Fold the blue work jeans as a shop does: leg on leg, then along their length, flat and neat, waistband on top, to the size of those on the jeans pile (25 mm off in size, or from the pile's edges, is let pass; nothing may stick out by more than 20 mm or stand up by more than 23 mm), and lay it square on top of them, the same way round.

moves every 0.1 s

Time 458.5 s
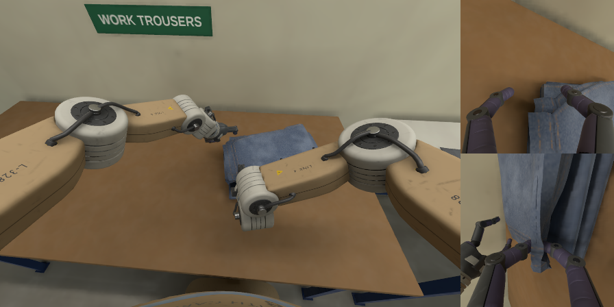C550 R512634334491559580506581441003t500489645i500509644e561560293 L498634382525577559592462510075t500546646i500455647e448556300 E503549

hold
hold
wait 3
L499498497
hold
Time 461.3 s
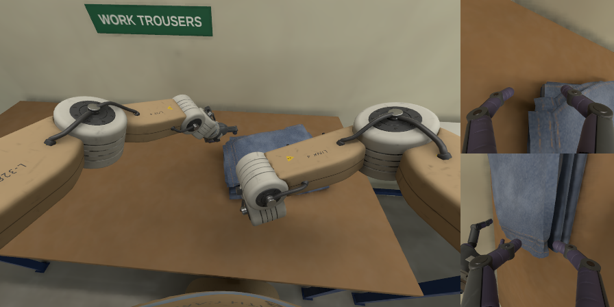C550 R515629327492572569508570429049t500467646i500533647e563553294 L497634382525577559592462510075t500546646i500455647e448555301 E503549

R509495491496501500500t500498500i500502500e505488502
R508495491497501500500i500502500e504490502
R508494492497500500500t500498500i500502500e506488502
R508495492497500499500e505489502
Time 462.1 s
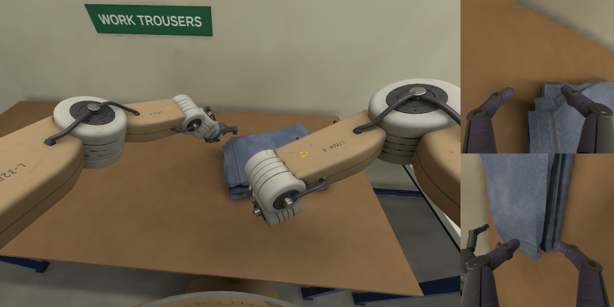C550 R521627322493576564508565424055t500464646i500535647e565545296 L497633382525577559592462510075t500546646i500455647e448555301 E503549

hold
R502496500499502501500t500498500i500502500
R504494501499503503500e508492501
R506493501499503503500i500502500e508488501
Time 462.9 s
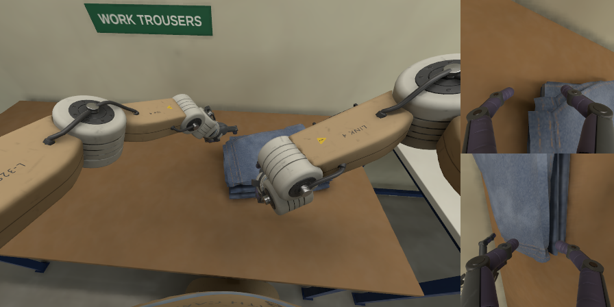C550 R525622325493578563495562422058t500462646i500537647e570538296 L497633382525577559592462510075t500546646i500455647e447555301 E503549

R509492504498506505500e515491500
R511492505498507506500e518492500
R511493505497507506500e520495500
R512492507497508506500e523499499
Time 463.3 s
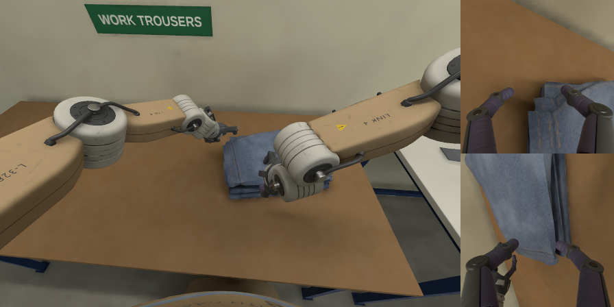C550 R530620328493580560481558421059t500462646i500537647e576535296 L497634382525577559592462510075t500546646i500455647e448556301 E503549

R513493507497509507500e523498498
R514495508497509508500e525498497
R514495508497509508500e525501497
R515496509497510508500e526504495
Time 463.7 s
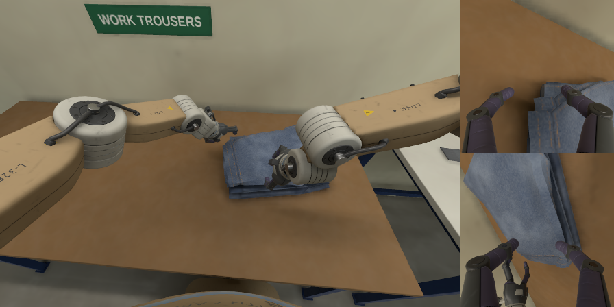C550 R535619331492581558466552422059t500462646i500537647e586534295 L497634382525577559592462510075t500546646i500455647e447555301 E503549

R517498510497511509500e529510494
R519499512497512510500
R521499514497512510500
R523498516497512510500
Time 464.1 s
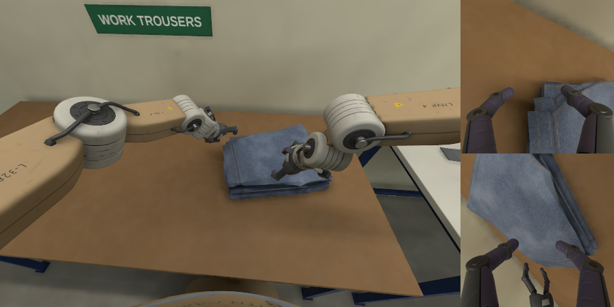C550 R545619338490583555443540428059t500462646i500537647e599537292 L497634382525577559592462510075t500546646i500455647e447556301 E503549

R525499517497511510500
R526500518496512510500
R528499520496513510500
R527499520497512510500
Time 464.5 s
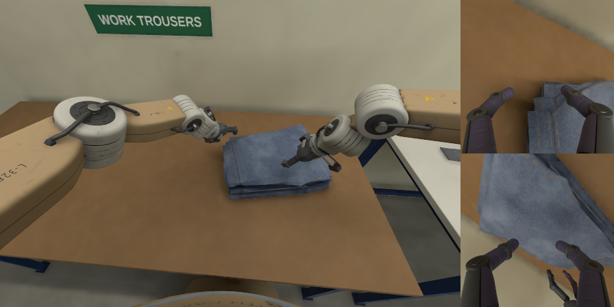C550 R555619346488584552427528437059t500462646i500537647e609540287 L497634382525577559592462510075t500546646i500455647e447556301 E503549

R527500520497512510500
R526500519496512510500
R524500517497512510500
R523500516497511509500
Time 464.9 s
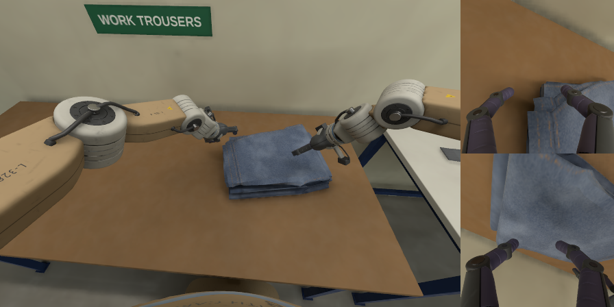C550 R568620356483585550413511453059t500462646i500537647e615543283 L497634382525577559592463510075t500546646i500455647e447556300 E503549

R521500514497511509500
R518500512497511509500
R516501510497511508500
R513501508498509507500
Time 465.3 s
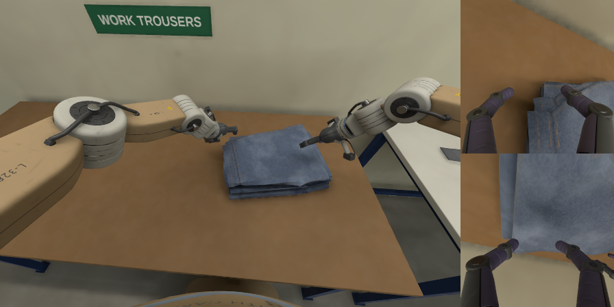C550 R576621362480585548406497467059t500462646i500537647e617545282 L497634382525577559592463510075t500546646i500455647e447556300 E503549

R510501506498509507500
R509502504498509507500 L498498497
R508504503498508507500
R507505503498507506500
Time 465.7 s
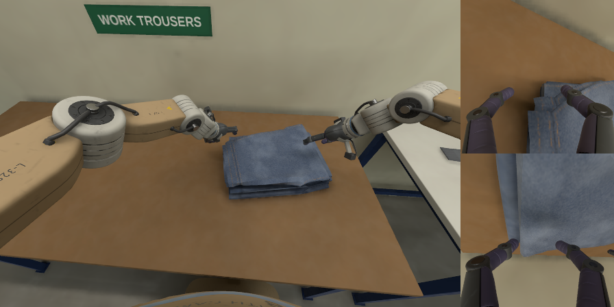C550 R580623364477585548403485479059t500462646i500537647e618547282 L497634381525577559592463510075t500546646i500455647e447555301 E503549

R506505503498507505500
R505505502498506505500
R504506501498505504500
R504507501499504503500
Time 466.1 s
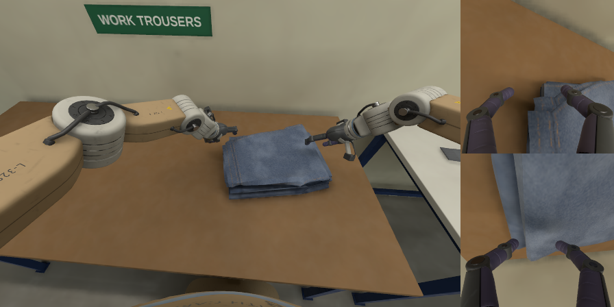C550 R582626365475585547403479487059t500462646i500537647e617550282 L497634381525577559592463510075t500546646i500455647e447555301 E503549

R503506501
R502505500
R501505499
R501504499
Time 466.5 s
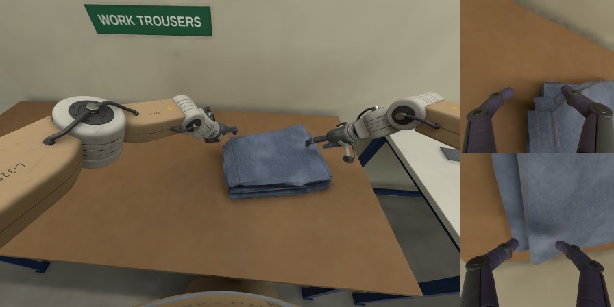C550 R584629366475584547403477489059t500462646i500537647e616552282 L497634381525577559592463510075t500546646i500455647e447555301 E503549

R500503499
hold
R499500498
hold
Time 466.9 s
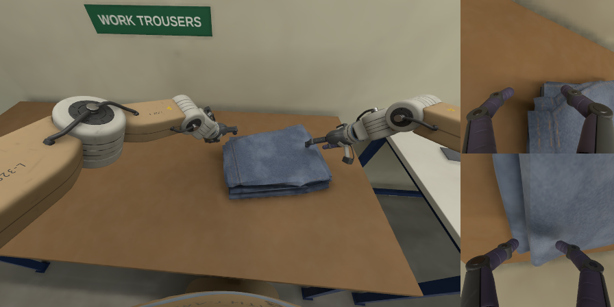C550 R584631366475584547403477489059t500462646i500537647e616553282 L497634381525577559592463510075t500546646i500455647e447555301 E503549

hold
hold
hold
R498498498
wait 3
R499501499500501500500t500503500i500496500
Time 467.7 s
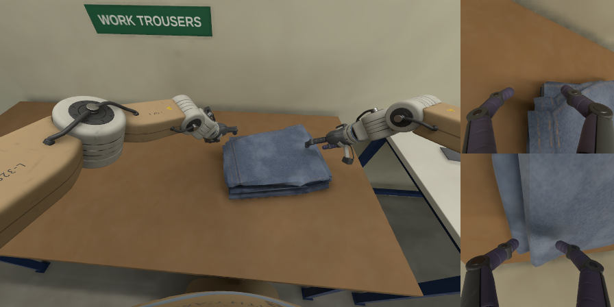C550 R584631366475584547403477489059t500462646i500537647e616553282 L497634381525577559592463510075t500546646i500455647e447555301 E503549

R499505499t500507499i500490498
R500507499t500504499i500495499
R500507499t500509499i500488498
R500506498t500499501i500503501
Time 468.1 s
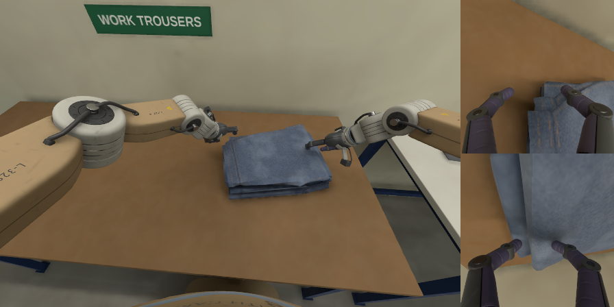C550 R584634367475584547403477490044t500469645i500529645e615555282 L497634381525577559592463510075t500546646i500455647e447555301 E503549

R499505498t500499501i500500501
R499504498i500505502
R499503498t500501500
R498502499500500501500t500501500
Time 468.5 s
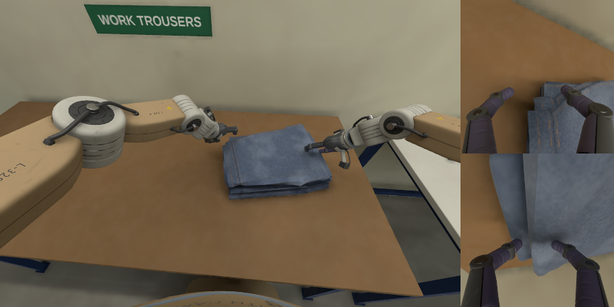C550 R585637366475584547403477490046t500468646i500531647e614556282 L497634381525577559592463510075t500546646i500455647e447555301 E503549

R498501499i500499500
R498500498t500505499i500492498
R497499498t500504500i500496500
R497499498500500501500t500505499i500492498
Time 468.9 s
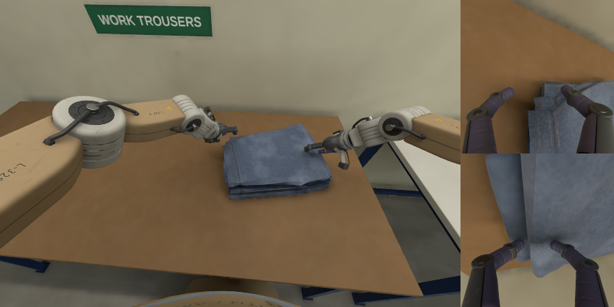C550 R584637367474584547403476490039t500472646i500528646e614557283 L497634381525577559592463510075t500546646i500455647e447555301 E503549

R497499498500500502500t500503500i500496500
R498499498500500502500t500504499i500494499
R497499498500500503500t500503501i500497501
R497499498500500503500t500502500i500496500
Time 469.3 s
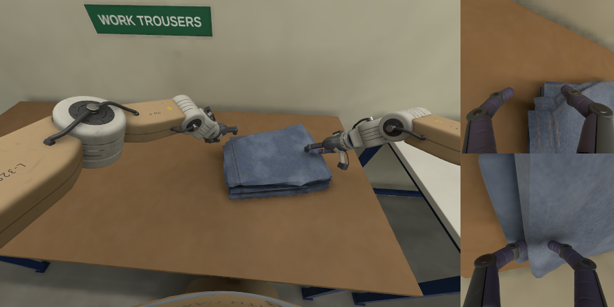C550 R583638366471583547405472490031t500476645i500524646e614558282 L497634381525577559592463510075t500546646i500455647e447555301 E503549

R497498498500500503500t500508498i500487497
R497498498500500504500t500515495i500478492
R497499498500500504500t500515495i500477491
R498499498500500504500t500512496i500481493
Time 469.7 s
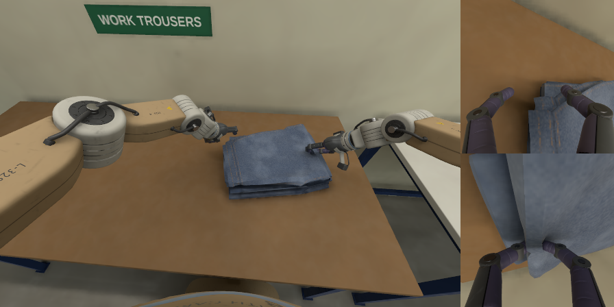C550 R582637366466581547406467490012t500485643i500514644e615558282 L497634381525577559592463510075t500546646i500455647e447555301 E503549

R498499498499500504500t500511497i500482493
R498498498499500504500
R497498498500500505500t500510496i500481492
R497498498500500506500t500511496
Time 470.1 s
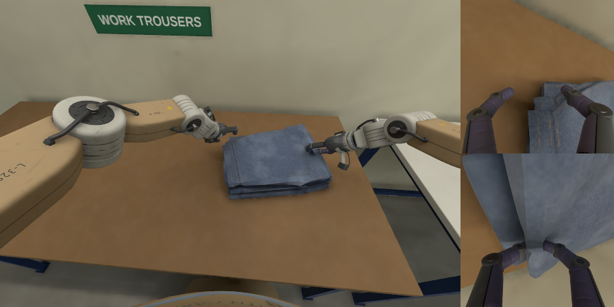C550 R582637366461579546409460490010t500487643i500514645e615559281 L497634381525577559592463510075t500546646i500455647e447555301 E503549

R497498498499500506500i500481492
hold
Ri500480491
Rt500511496
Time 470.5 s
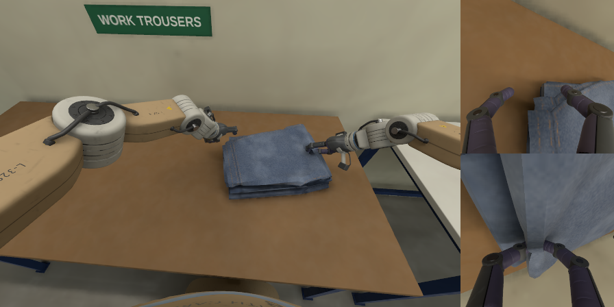C550 R581637366456577546411455491009t500488644i500513646e614560281 L497634382525577559592463510075t500546646i500455647e447555301 E503549

hold
hold
hold
Ri500479491
hold
hold
Rt500512495i500479490
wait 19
R498498498
R498496498
R498496498
R499496499
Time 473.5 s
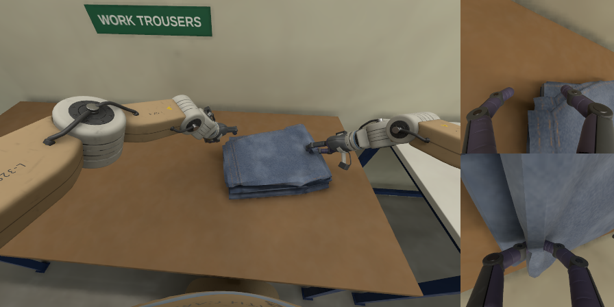C550 R581636366456578546411455491009t500488644i500513646e615560281 L497634381525577559592463510075t500546646i500455647e447555301 E503549

R501496499
R502497498
R503497499
R504497499
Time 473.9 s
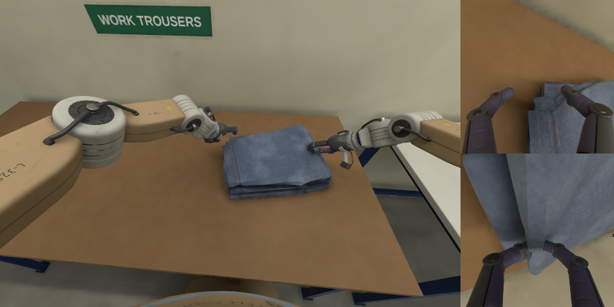C550 R583636366456577546411455491009t500488644i500514646e615559281 L497634381525577559592463510075t500546646i500455647e447555301 E503549

R505498499
R506498499
R505498499
R505498499i500478490
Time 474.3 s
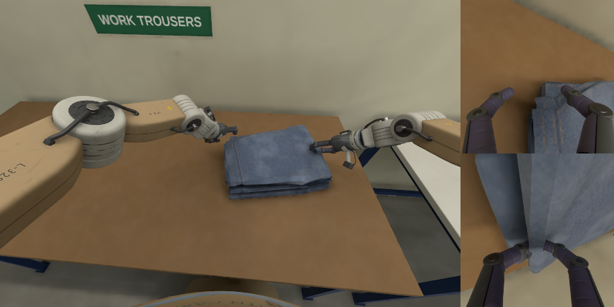C550 R585636367456577545411455491009t500489644i500514646e615559281 L497634381525577559592463510075t500546646i500455647e447555301 E503549

R505498499
R505497498
R504497498
R503498498i500477489
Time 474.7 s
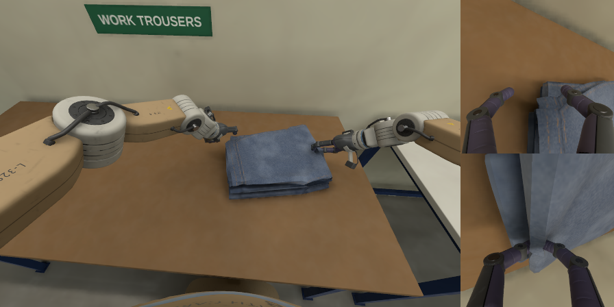C550 R587636367456577545411455491009t500489644i500514646e615559281 L497634381525577559592463510075t500546646i500455647e447555301 E503549

hold
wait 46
R502498499
R503498499
R503497498
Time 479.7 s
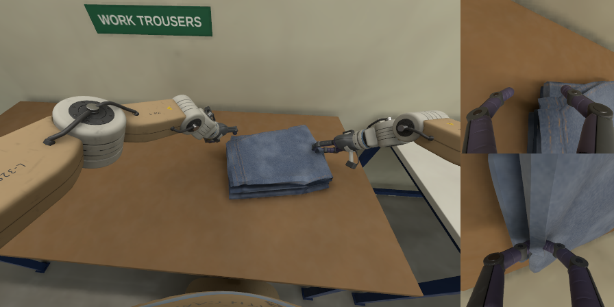C550 R587636367456577545411455491009t500489644i500514646e614559282 L497634381525577559592463510075t500546646i500455647e447555301 E503549

R504497498
R504498499
R504498499
R504497498
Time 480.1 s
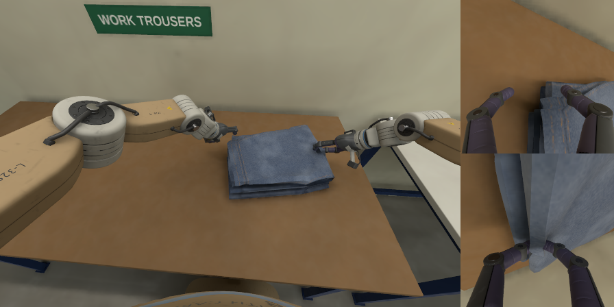C550 R589636367456577545411455491009t500489644i500514646e614559282 L497634381525577559592463510075t500546646i500455647e447555301 E503549

R504497498
R503498498
R502498498
hold
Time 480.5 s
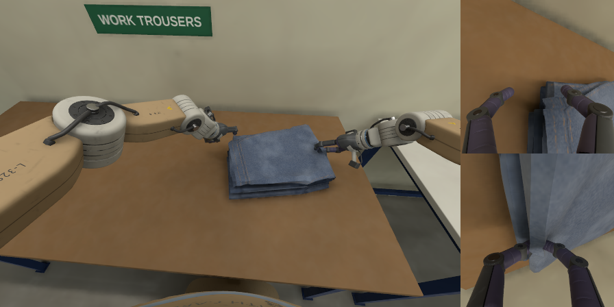C550 R590636367456577545411455491009t500489644i500514646e614559282 L497634381525577559592463510075t500546646i500455647e447555301 E503549

hold
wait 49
R501499498501500496500
R501500497501500493500t500509496i500481491
R502500497501500493500t500501500i500492497
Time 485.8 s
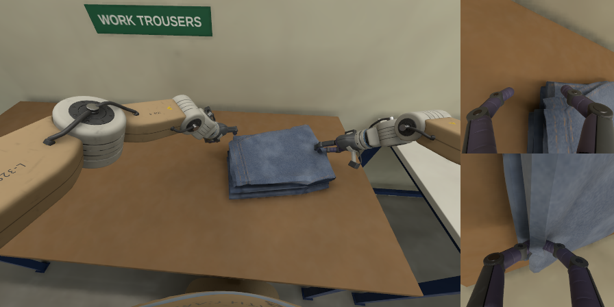C550 R590636367459579546409459490009t500489644i500514646e615559282 L497634381525577559592463510075t500546646i500455647e447555301 E503549

R503499498501501494500t500491502i500504500
R503499498500501495500t500489502i500507500
R503499498500500495500t500491501i500506500
R501498498501500495500t500493500i500508500
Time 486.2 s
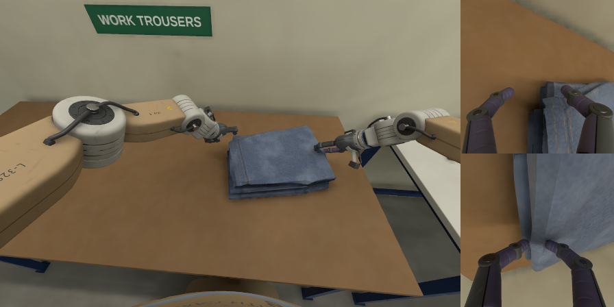C550 R591637367465581547406466490027t500478646i500521647e615558281 L497634381525577559592463510075t500546646i500455647e447555301 E503549

R501498498501500495500t500494500i500508500
R501498498500500496500i500508500
R500498499500500497500t500496500i500508499e495495505
R500497499500500497500t500497500i500507499e495495505
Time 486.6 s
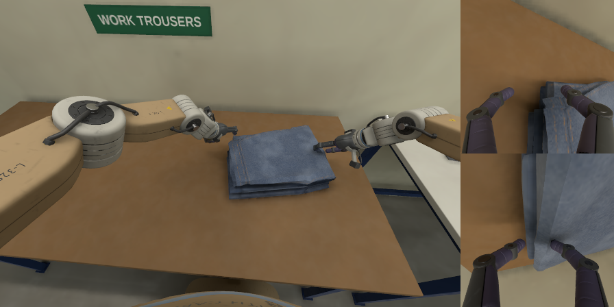C550 R592637367470583547405472490042t500472646i500530646e615556282 L497633381525577559592463510075t500546646i500455647e446555301 E503549

R501497498t500496500i500506500
R501498498500500498500i500503500
R501498498t500497500i500500501
R500495498501500499500i500498501
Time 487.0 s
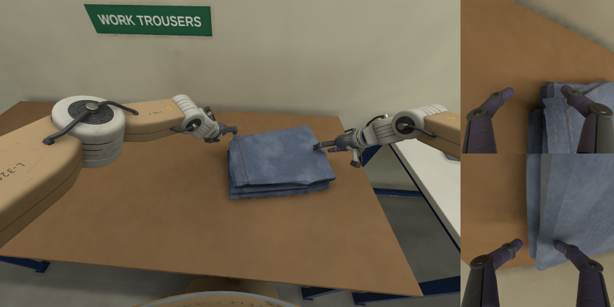C550 R593636367473584547404474490050t500468646i500535646e615555282 L497633381525577559592463510075t500546646i500455647e447555301 E503549

R500493498501500498500t500498500i500499500
R500491498500500498500i500499500
R499490498500500498500t500498500i500501500
R499488498500500498500i500501500
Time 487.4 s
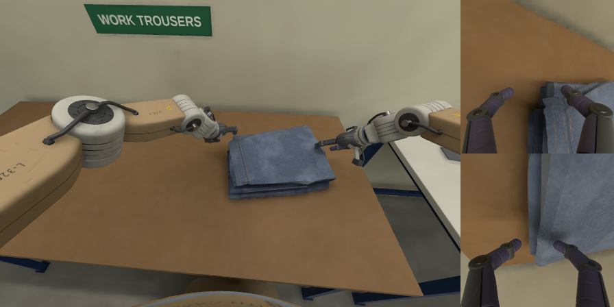C550 R594634367474584548403476490051t500466646i500534647e617553281 L497633381525577559592463510075t500546646i500455647e446555301 E503549

R500488498500500498500
R499490499
hold
hold
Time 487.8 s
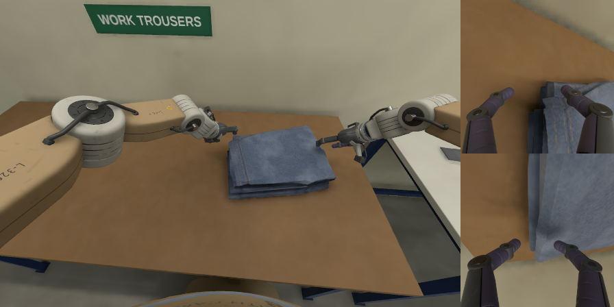C550 R594630367476584548403478490053t500465646i500535647e617551281 L497633381525577559592463510075t500546646i500455647e447555301 E503549

hold
R497495495t500498500i500502500 L498495497499501500500t500501500i500499500
R496492492499499499500t500496500i500504500 L496492496498501499500t500502500i500498500
R496489491498499498500 L495490495
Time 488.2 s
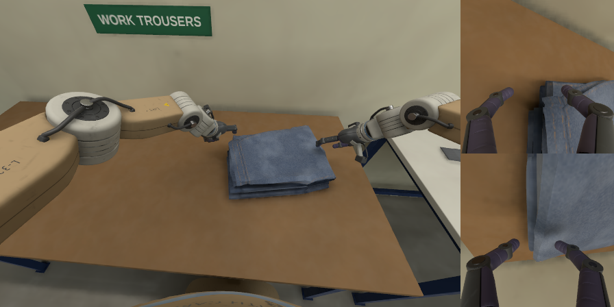C550 R593629366477585547403479489058t500463646i500537647e618550280 L496632381526578558592462510077t500547646i500454647e445554301 E503549

R497488490t500495500i500505500 L495491495499501499500t500503500i500497500
R497487488498500499500 L495490495498501499500
R497486487498500498500t500495500i500505500 L495489493497501499500t500503500i500496500
R497485486498499498500 L494488492497501498500
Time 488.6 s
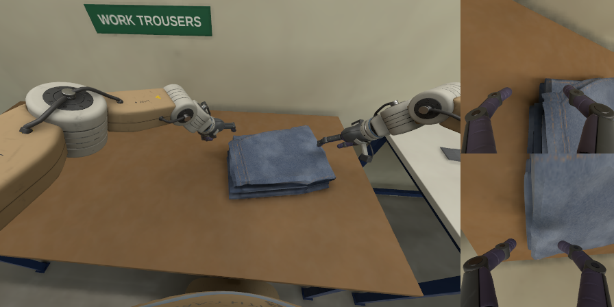C550 R593624361479587545402482490068t500457646i500542647e621547279 L495628379528579555592461510083t500550646i500450647e441550302 E503549

R497486485498499498500t500495500i500505500 L494487492498501498500t500504500i500496500
R497486483497500498500t500496500i500504500 L493486491498501499500
R498486482497499498500t500495500i500505500 L493486490497501499500t500504500i500496500
R498487481497499498500t500496500i500505500 L493486488497502499500t500503500
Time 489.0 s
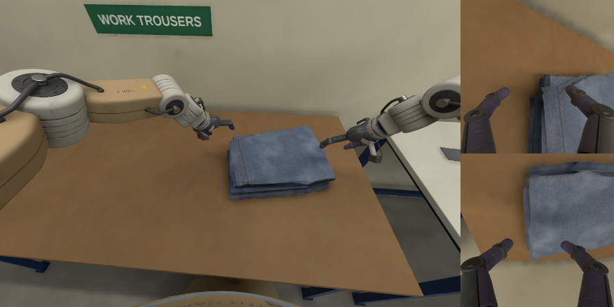C550 R592618354481589541402484489078t500452646i500547647e625543276 L493623375530580552591460510091t500555646i500446647e435546303 E503549

R497489479497500497500t500495500i500506500 L493485488497502499500t500504500i500495500
R497490478497500497500t500495500i500505500 L492486488497501500500t500504500
R497491478497499497500t500495500i500505500 L492485487497501500500t500504500i500495500
R497491477497499497500t500495500i500505500 L492486486496502499500t500504500
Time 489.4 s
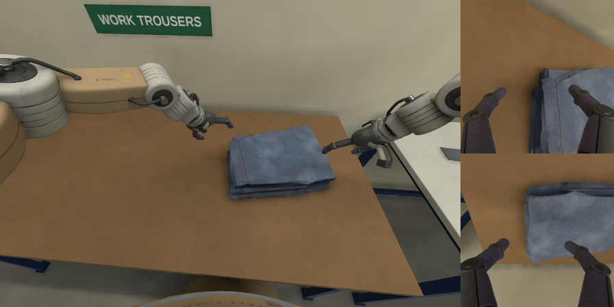C550 R592615345485591538401488489091t500446646i500553647e628540272 L490617370532582548591459510101t500559646i500441647e428541303 E503549

R497491475497500497500i500504500 L491485485496502499500t500504500i500495500
R498492475497500497500t500496500i500505500e503491495 L491486484497501500500t500504500
R498493475497499497500t500496500i500504500 L492486483497501500500t500504500i500495500
R498493475497499497500t500495500i500505500 L492487482497502500500t500504500i500496500
